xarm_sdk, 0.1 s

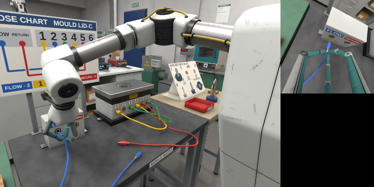R 559 197 74, 50 -1 -86, -1 -100 0, 6, tips 0 -10 201, 6 6 201, -6 7 200. Base. Camera -15 268 429, 77 -55 -32, -57 -82 4
arm.set_servo_cartesian([558.6, 197.4, 74.1, 179.8, -30.3, -0.7])
arm.set_gripper_position(28)
arm.move_thumb(0.0, -10.5, 200.8)
arm.move_index(5.7, 5.8, 200.6)
arm.move_middle(-6.0, 7.2, 200.3)
base.move(0.0, 0.0, 0.0)

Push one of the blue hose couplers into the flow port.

arm.set_servo_cartesian([569.8, 197.7, 73.5, 180.0, -31.3, -0.4])
arm.set_gripper_position(13)
arm.move_thumb(0.0, 6.7, 194.7)
arm.move_index(2.9, -9.7, 197.3)
arm.move_middle(-5.7, 3.4, 198.9)
base.move(0.0, 0.2, 0.0)
